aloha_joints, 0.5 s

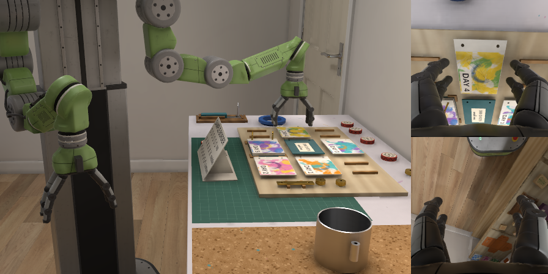R joints -10 -32 67 79 118 150 38, 404 -140 30, 0 0 -100, 0 100 0, 126, tips 18 -74 147, 18 74 147, -18 74 147, -18 -74 147. L joints 84 5 62 40 129 137 -71, 136 679 54, 0 0 -100, 45 90 0, 107, tips 18 62 147, 18 -61 147, -18 -61 147, -18 62 146. Torso joints 666. Base. Camera 1339 -315 490, -84 45 -31, 47 88 0
[1.457, 0.080, 1.083, 0.706, 2.247, 2.383, -1.246, 0.85, 0.018, 0.062, 0.147, 0.018, -0.061, 0.147, -0.018, -0.061, 0.147, -0.018, 0.062, 0.146, -0.173, -0.565, 1.162, 1.387, 2.058, 2.625, 0.661, 1.00, 0.018, -0.074, 0.147, 0.018, 0.074, 0.147, -0.018, 0.074, 0.147, -0.018, -0.074, 0.147, 0.666, 0.000, 0.000, 0.000]

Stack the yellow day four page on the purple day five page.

[1.458, 0.084, 0.999, 0.739, 2.306, 2.296, -1.187, 0.85, 0.018, 0.061, 0.147, 0.018, -0.061, 0.147, -0.018, -0.062, 0.147, -0.018, 0.062, 0.146, -0.173, -0.565, 1.162, 1.388, 2.058, 2.625, 0.661, 1.00, 0.018, -0.074, 0.147, 0.018, 0.074, 0.147, -0.018, 0.074, 0.147, -0.018, -0.074, 0.147, 0.666, 0.000, 0.000, 0.000]
